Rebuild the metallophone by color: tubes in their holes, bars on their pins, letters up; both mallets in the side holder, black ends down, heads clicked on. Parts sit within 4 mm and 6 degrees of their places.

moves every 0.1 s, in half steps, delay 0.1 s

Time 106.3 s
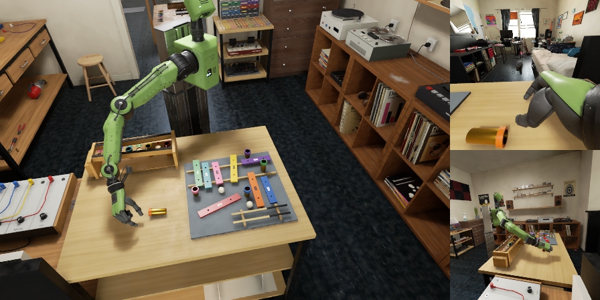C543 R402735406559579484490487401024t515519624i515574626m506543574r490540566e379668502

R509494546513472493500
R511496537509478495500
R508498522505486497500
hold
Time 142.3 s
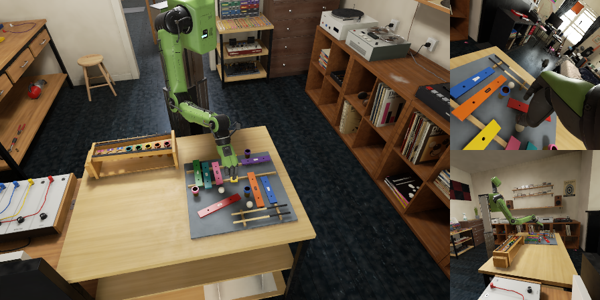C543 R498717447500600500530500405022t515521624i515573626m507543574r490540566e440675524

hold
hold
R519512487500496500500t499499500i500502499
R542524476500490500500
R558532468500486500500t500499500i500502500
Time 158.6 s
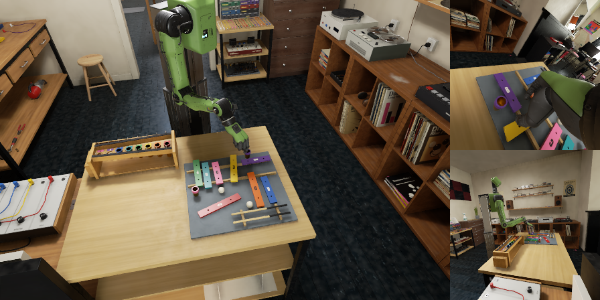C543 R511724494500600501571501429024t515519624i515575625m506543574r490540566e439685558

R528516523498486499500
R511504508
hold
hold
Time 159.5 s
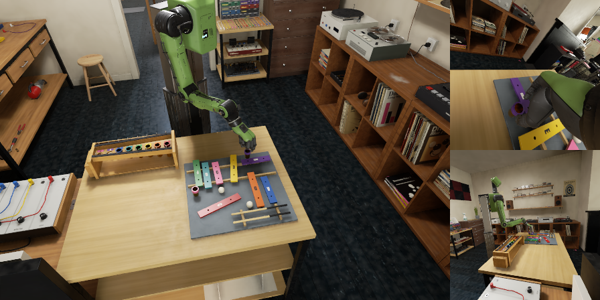C543 R518728500500600500578500438024t515519624i515575625m506543574r490540566e444685563

R502524501
R500514500
hold
hold
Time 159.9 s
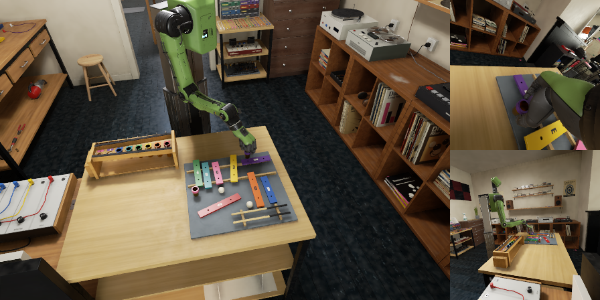C543 R518733500500600500578500438024t515519624i515575625m506543574r490540566e444685563

hold
Rt500504500i500495500
hold
Rt500504500i500495500
Rt500504500i500495500
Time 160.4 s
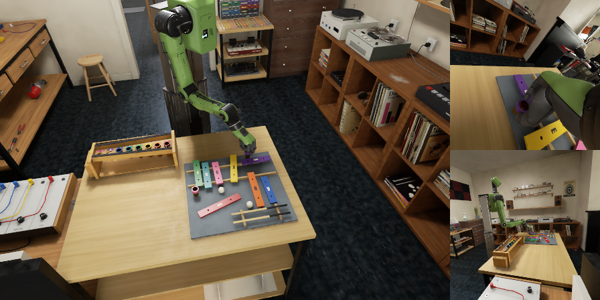C543 R518733500500600500578500438020t515522624i515571625m506543574r490540566e444685563

Ri500494500
Rt500503500i500494500
Rt500506499i501492498
Rt502523493i504477492m500500497r500500498
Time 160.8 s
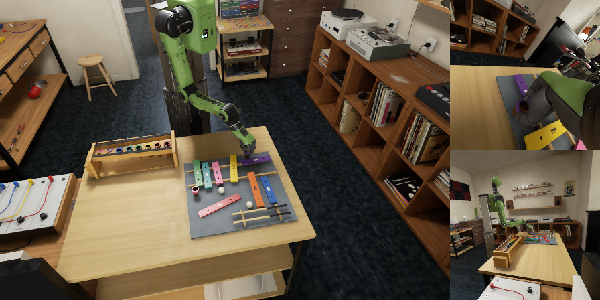C543 R518733500500600500578500438016t515524624i515568626m506543574r490540566e444685563

Rt504538485i507464483r500500497
Rt505542481i507462480m500500497
R500494500t505542480i507461479m500500497r500500497
R501480498m500500497r500500497
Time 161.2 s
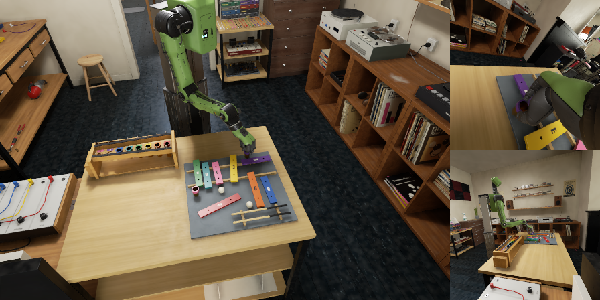C543 R518733500500600500578500438013t515526624i515566625m506544571r490540563e444685563

R496464492500502500500t505541481i508460479m500500497
R486450482500508500500m500500497r500500497
R471444466500516500500
R457444448500524500500m500500497r500501497
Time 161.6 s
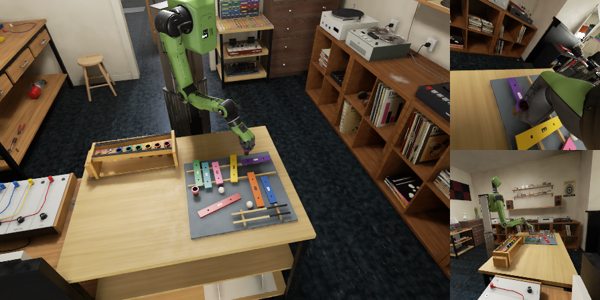C543 R516725498500600500576500435013t516527624i515566625m506544567r490541560e443685561

R448448439500530500500
R443450435500532500500m500500497r500501498
R442450437500534500500
R443450440500534500500
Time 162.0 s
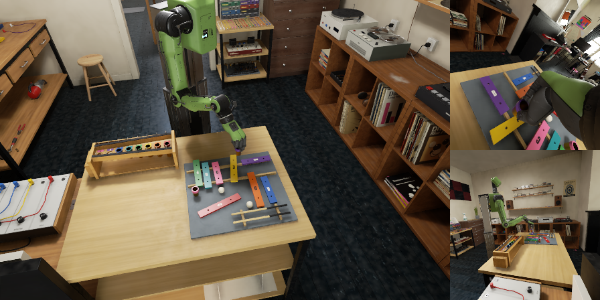C543 R505714485501600500560500420013t516527624i515566625m506544564r490542557e436685551

R443452443500534500500m500501499r500501499
R445452444499534502500
R447454448499534502500
R448454449499534502500
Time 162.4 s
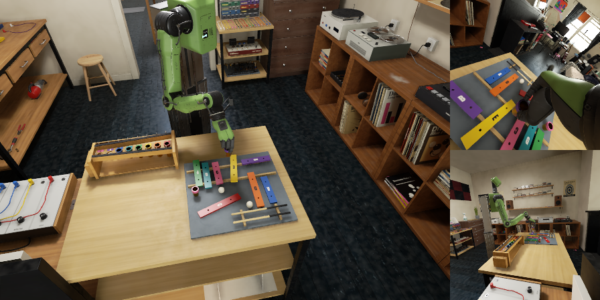C543 R493703472501600500537499407013t516527624i515566625m506545563r490543556e429682538

R452460454499530502500
R459464462497526500500
R469474475499520502500
hold
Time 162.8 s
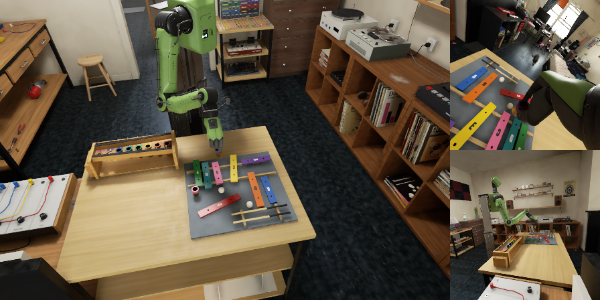C543 R484695463501600498516498401013t516527624i515566625m506545563r490543556e424677528

hold
R500500500
hold
B500500498
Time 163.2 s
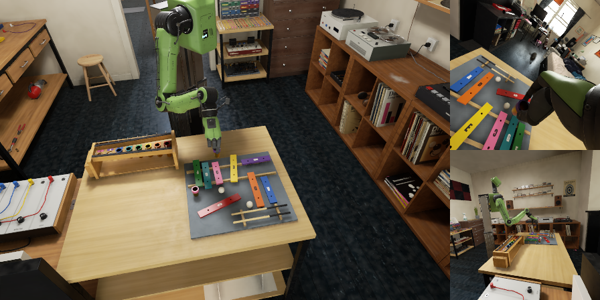C543 R483694463500600499514499401013t516527624i515566625m506545563r490543556e423676526

B500500490
B500500479
B500500467
R497500500 B500500457
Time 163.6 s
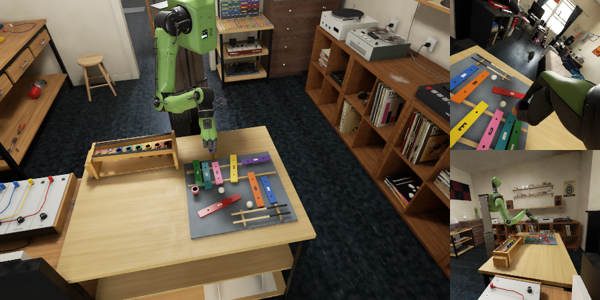C543 R477694461500600499510499401013t516527624i515566625m506545563r490543556e421676527

B500500447
B500500439
R499498502 B500500433
B500500428
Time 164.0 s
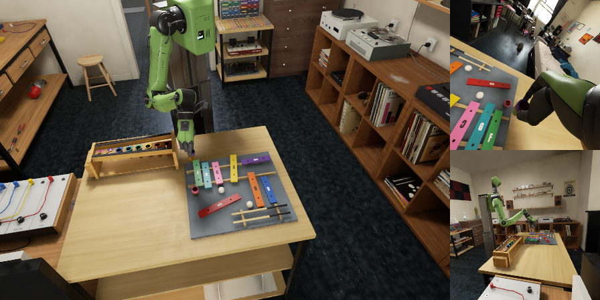C543 R452694459499600499494499400013t516527624i515566625m506545563r490543556e409676532

R497500501500502500500 B500500424
B500500421
B500500421
B500500422
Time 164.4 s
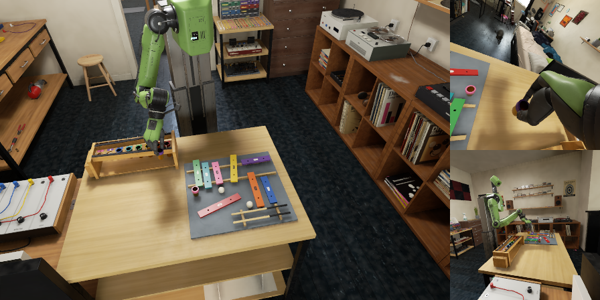C543 R418694463499600499470499405013t516527624i515566625m506545563r490543556e393676544

B500500424
B500500428
B500500433
B500500440
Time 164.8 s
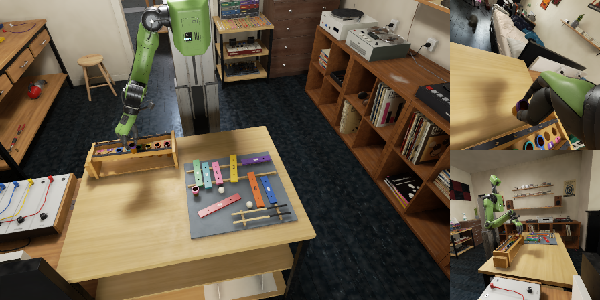C543 R387694473499600499450499414013t516527624i515566625m506545563r490543556e380676558

R502498500 B500500450
B500500459
R502498498 B500500469
B500500479
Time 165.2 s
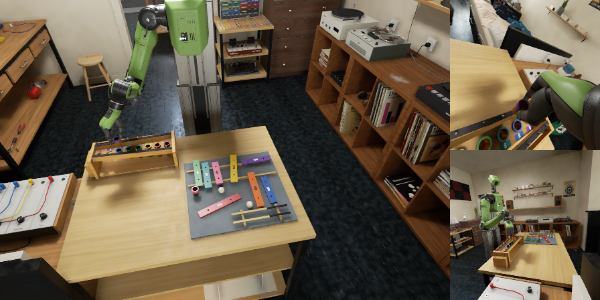C543 R369694484499600499438499422013t516527624i515566625m506545563r490543556e374676570

B500500491
R502500498500498500500
hold
hold
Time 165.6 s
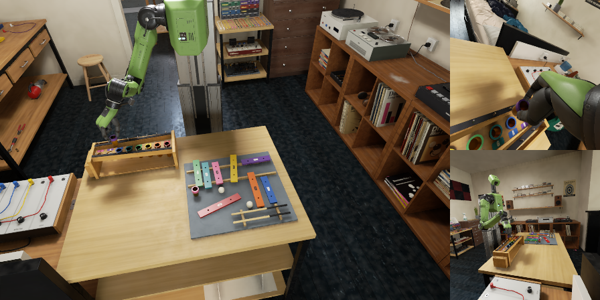C543 R365694486499600499436499423013t516527624i515566625m506545563r490543556e372676573

Rt504540481
hold
hold
R486502503500508500500
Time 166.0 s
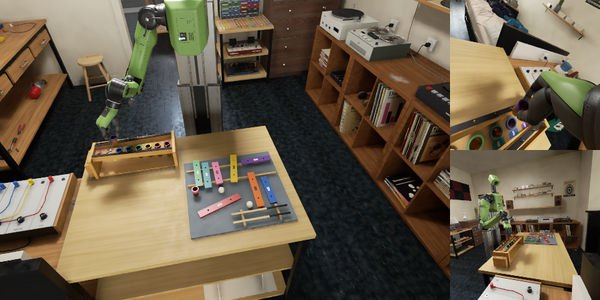C543 R366694486499600499436499423013t515527624i515566625m506545563r490543556e372676572

R471504506502518498500
R457506508502526498500
R449512508502528498500
R451532510502524498500
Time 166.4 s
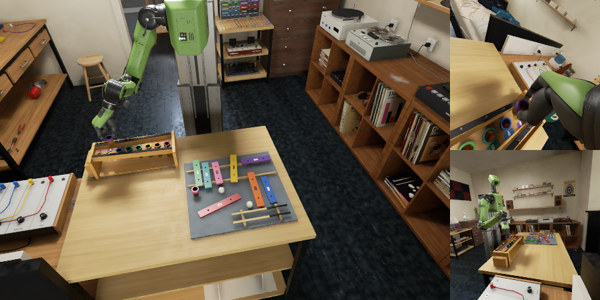C543 R359695487500600500426500433013t515527624i515566625m506545563r490543556e369675572

R461552510502516498500
R477558507
R493550503500496500500
R500530502
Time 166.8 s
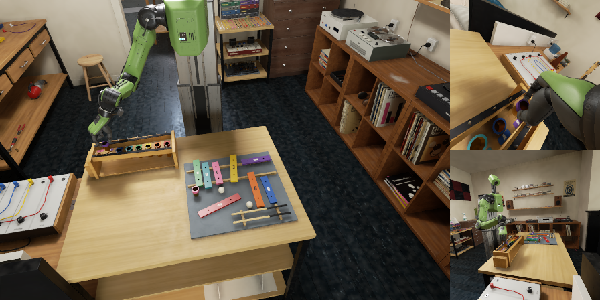C543 R352706488502600501420502440013t515527624i515566625m506545563r490543556e366674575

R500510500
hold
hold
R502504500500498500500
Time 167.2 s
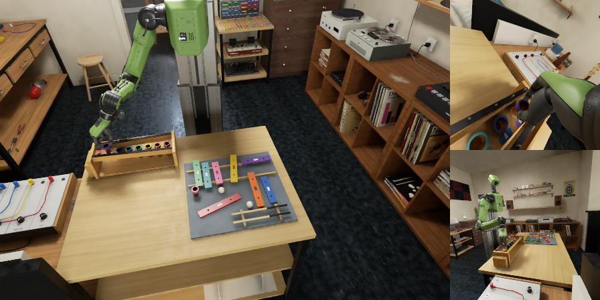C543 R352709488502600501421502438013t515527624i515566625m506545563r490543556e367674576

R502510502498496500500
R502518502498496500500
R500524500500494500500
R500534500500492500500
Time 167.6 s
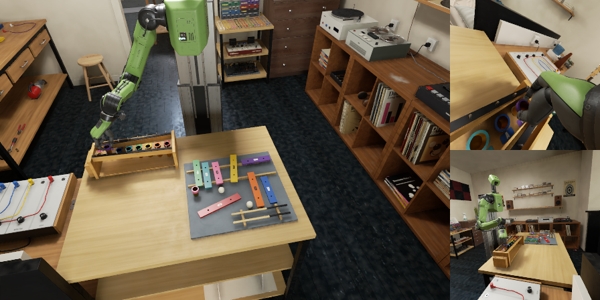C543 R352712488502600500423501436013t515527624i515566625m506545563r490543556e367675578

R500536500500492500500
R500524502
R502508502500498500500
R502500500
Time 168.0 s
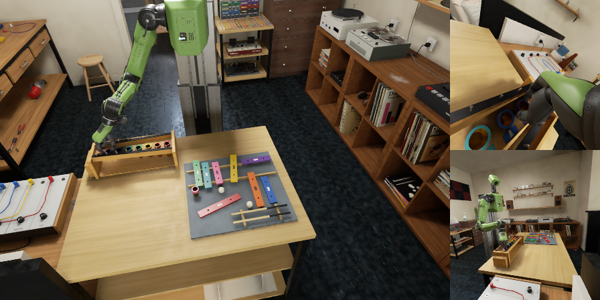C543 R352718488502600501426502433013t515527624i515566625m506545563r490543556e368676579

hold
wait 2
Rt502522493i504478492
Rt500499500i500499500
Rt500499500i500502500
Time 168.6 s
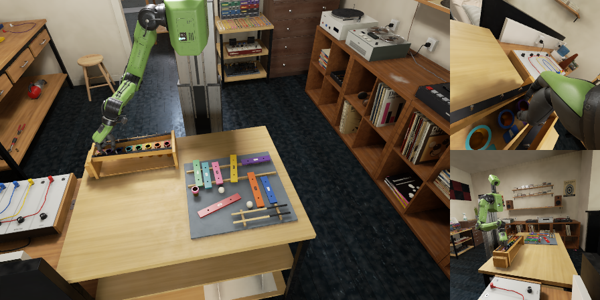C543 R352717488502600501426501433014t515527624i515567625m506545563r490543556e369676579

Rt500498500i499503500
Rt500498500i500503500
Rt500493500i500506500m500499503r500499502
Rt500494500m500499506r500499505
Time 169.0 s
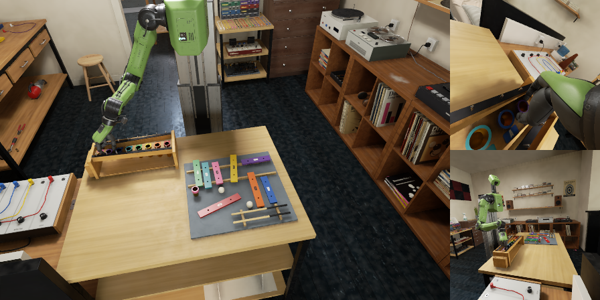C543 R352717488502600501426501433019t515524624i515570626m506545563r490543556e369676579

Rt500496500i500503500m500500507r500498508
Rm500500506r500498506
Rm500500506r500499505
R500492500500502500500t500501500
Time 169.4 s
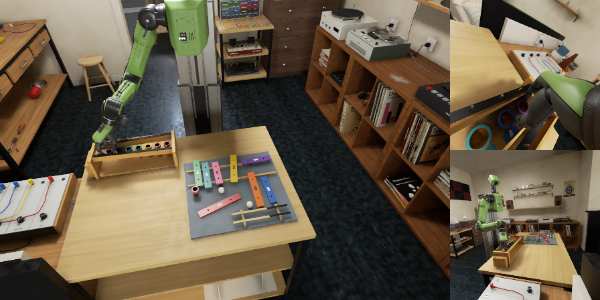C543 R352717488502600501426501433025t515519624i515574626m506544570r490540563e369676579

R500476500500506500500r500500502
R503456495500506500500
R508438488500506500500
R521440470498498500500
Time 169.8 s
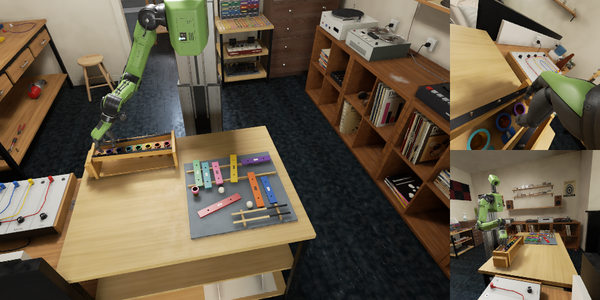C543 R352711488501600500424501435024t515519624i515574626m506544574r490540566e368675578

R538460444498482498500
R553486427498470498500
R560504421500466498500
R563524427500466498500
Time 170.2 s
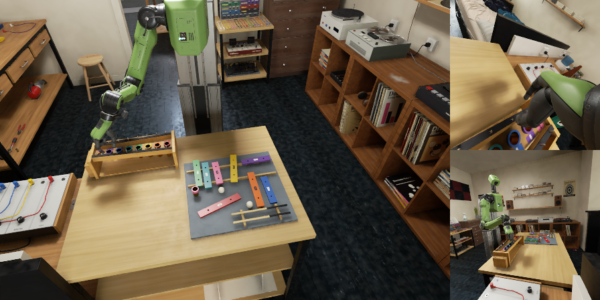C543 R361704475503600499434501425024t515519624i515574626m506544574r490540566e373675568

R565540434498466498500
R561548445498468500500
R554548455500472500500
R541536468500480500500
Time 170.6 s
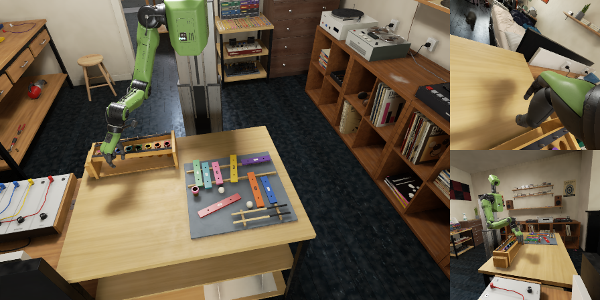C543 R374712462503600500454502411024t515519624i515574626m506544574r490540566e385676558

R520516486
R506504497498498500500
hold
R500500502500500500500
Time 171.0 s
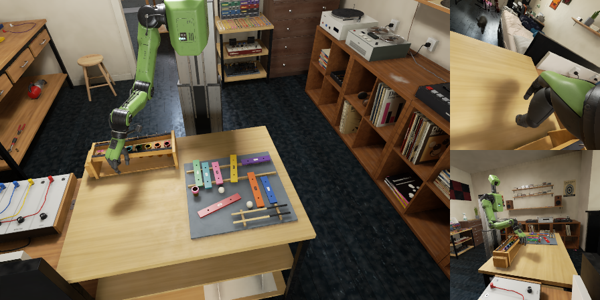C543 R378716459503600500460501408024t515519624i515574626m506544574r490540566e389676555

B500500504
B500500515
B500500532
R502500498 B500500547
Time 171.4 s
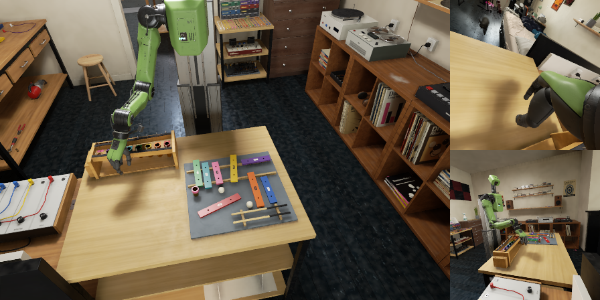C543 R382716457503600500463501407024t515519624i515574626m506544574r490540566e390676554

R504500497 B500500559
B500500566
B500500570
B500500568
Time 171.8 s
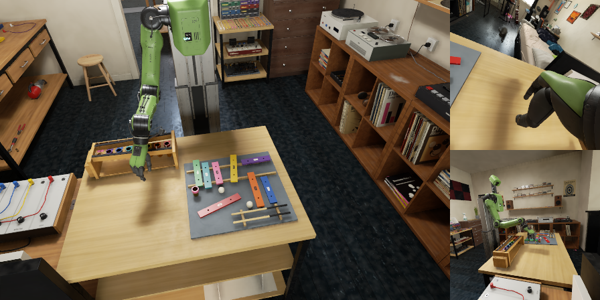C543 R411716447503600501480502402024t515519624i515574626m506544574r490540566e400676544

B500500563
B500500553
B500500540
B500500524
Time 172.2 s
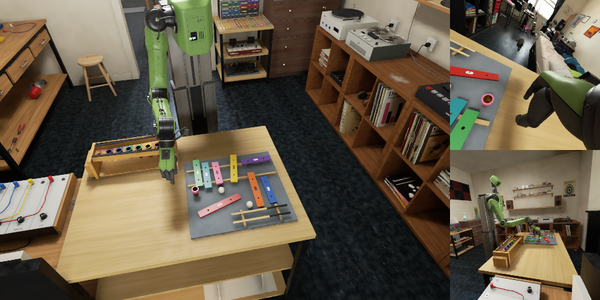C543 R440716443503600502498502400024t515519624i515574626m506544574r490540566e412676536

R498500502
R496500501
hold
hold
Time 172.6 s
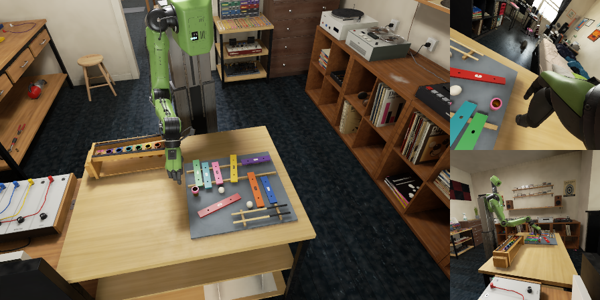C543 R444716442503600501500501400024t515519624i515574626m506544574r490540566e415676534

hold
R517514498500494500500
R533530497500486502500
R546540496500480502500
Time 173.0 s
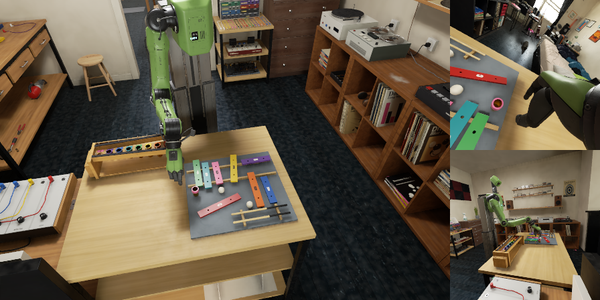C543 R446718442503600502503501400024t515519624i515574626m506544574r490540566e416676534

R552544495498478502500
R548540498498480502500
R537530500498484502500
R520516500
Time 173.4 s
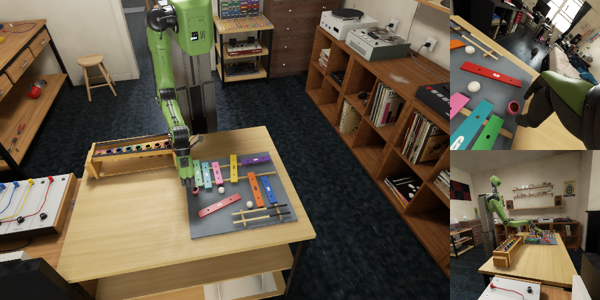C543 R456727441500600501518501402024t515519624i515574626m506544574r490540566e423675534

R508506502
hold
R500500500500500500500
R500502500
R500512498500498502500
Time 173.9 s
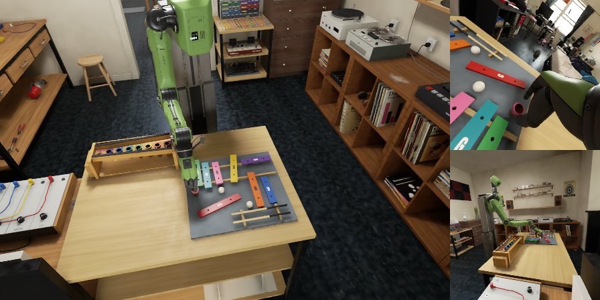C543 R457728442500600500521500402024t515519624i515574626m506544574r490540566e425675533

R500524500
R500528500500498500500
R500524500
R500514500
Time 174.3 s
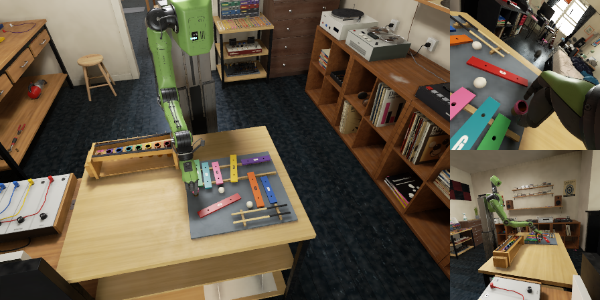C543 R457733441500600500522500402024t515519624i515574626m506544574r490540566e425675533

hold
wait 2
Rt500504500i500494500
hold
Rt500504500i500494500
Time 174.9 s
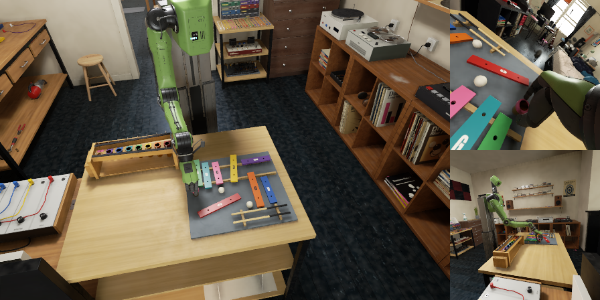C543 R457734441500600500522500402023t515520624i515574626m506544574r490540566e425674533

Rt500504500i500494500
Ri500494500
Rt500499500i500498499
Rt501515496i502484495m500500499r500500499
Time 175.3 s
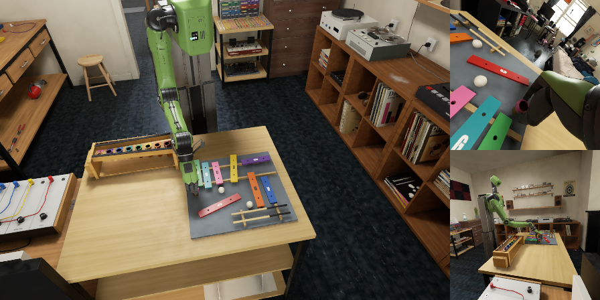C543 R457734441500600500522500402017t515524624i515568626m506544574r490540566e425674533

Rt503531489i505470487m500500497r500500497
Rt505543481i508461480
Rt505541482m500500497r500500497
R500492500i504461479m500500497r500500497
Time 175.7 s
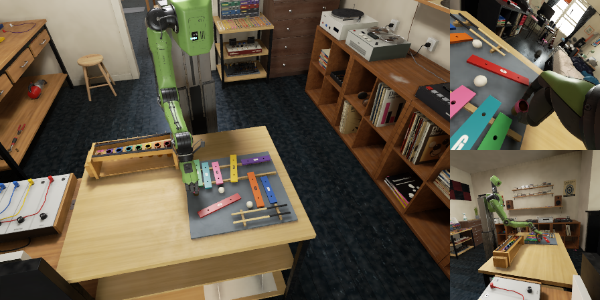C543 R457734441500600500522500402013t514526624i519565625m506544571r490540563e425674533

R500480498t508539482m500500497
R500464498m500500497r500500497
R498446498502502500500
R495428497502504500500i507461480m500500497r500501497
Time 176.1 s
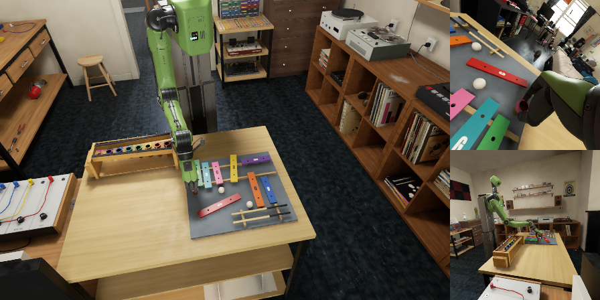C543 R457730441500600500522500402013t514526624i516566625m507544568r490540560e425675533

R489414495502506500500
R486408497502508500500
R486406499502508500500m500501498r500501499
R485406501500508500500
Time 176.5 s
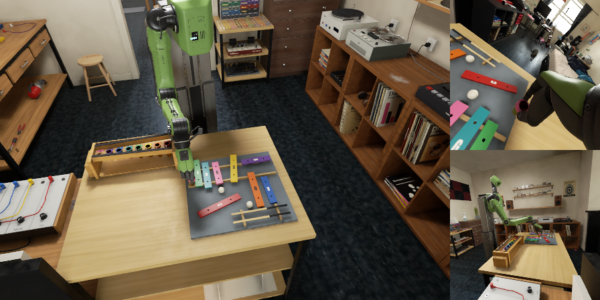C543 R455713441499600501517501402013t515526624i516566625m507544565r490541557e423674531

R485406503500508500500
R483408504502508500500m500501499r500501499
R482406506502508500500
R484414507500508500500
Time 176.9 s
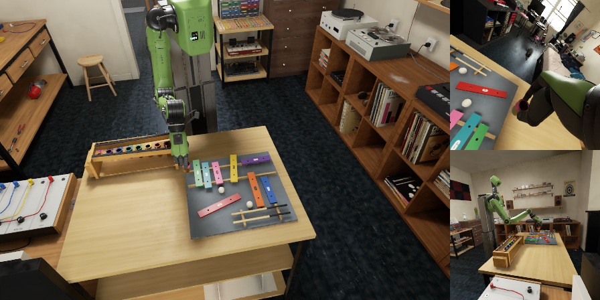C543 R452692441499600501511501401014t515526624i516566625m507545564r490542557e422671527

R486424507500506500500
R490446508500504500500
R495476505500502500500
hold
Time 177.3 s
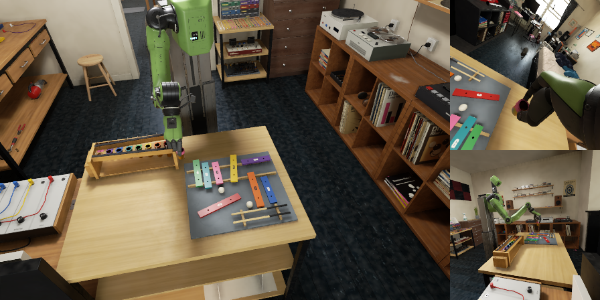C543 R449676443499600501506501400014t515526624i515566625m507546563r490543556e421668522

hold
R500500498
hold
B500500497
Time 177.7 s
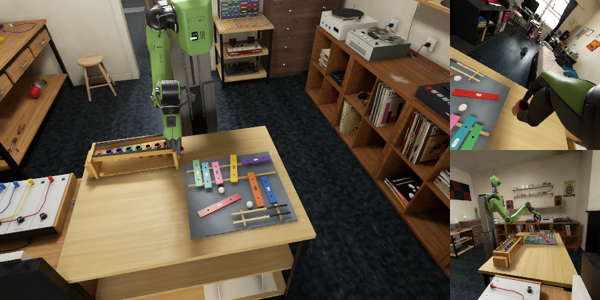C543 R449676443499600501506501400014t515526624i515566625m507546563r490543556e421668522

B500500489
B500500477
R498500502 B500500465
R496500501 B500500453
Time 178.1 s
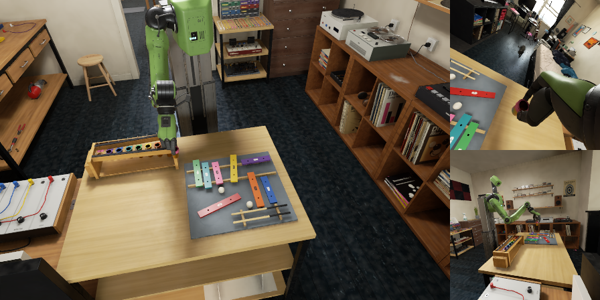C543 R442676443499600501502501400014t515526624i515566625m507546563r490543556e418668523

B500500444
B500500436
R500498502500502500500 B500500430
B500500425
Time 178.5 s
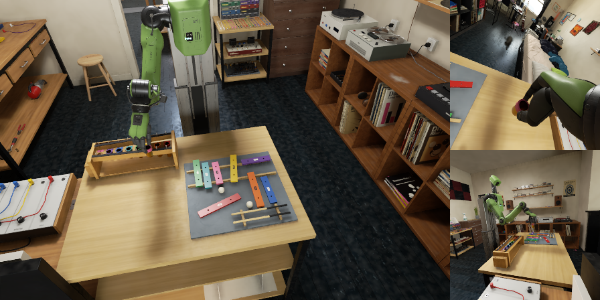C543 R413676447499600501484501401014t515526624i515566625m507546563r490543556e405668529

R498500500 B500500423
B500500422
B500500423
B500500426
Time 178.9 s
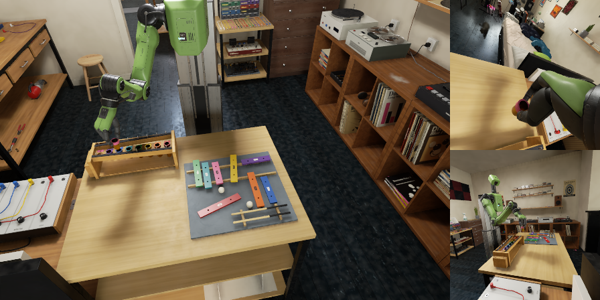C543 R376676460500600501461501408014t515526624i515566625m507546563r490543556e388668542

B500500432
B500500439
R502498499 B500500447
B500500457
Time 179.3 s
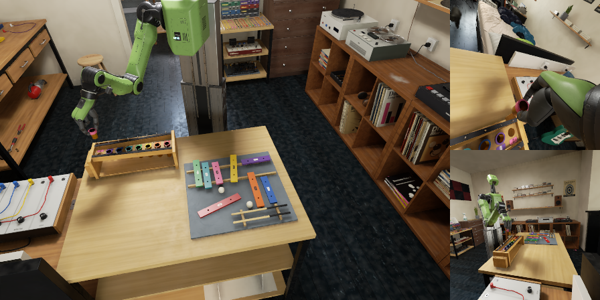C543 R349676478500600501444501417014t515526624i515566625m507546563r490543556e376668556

B500500469
R502500499 B500500480
hold
R503500498500498500500
